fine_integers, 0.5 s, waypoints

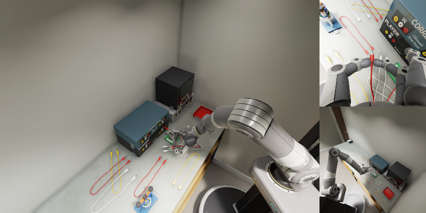R 466 -345 154, 64 -11 -76, 2 -99 16, 4, tips 0 -16 159, 30 96 176, 0 11 161, -30 104 173. Base. Camera 671 211 1017, -15 -73 -67, -98 20 -1
46650,-34459,15385,28212,1030,10126,386,0,-1643,15917,3034,9612,17596,0,1073,16143,-3034,10394,17289,0,0,0

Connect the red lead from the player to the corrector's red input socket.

54045,-39764,24542,25411,-4984,8775,0,0,754,14117,3034,9412,17596,0,-2529,13141,-3034,10751,17057,28,-1,-5
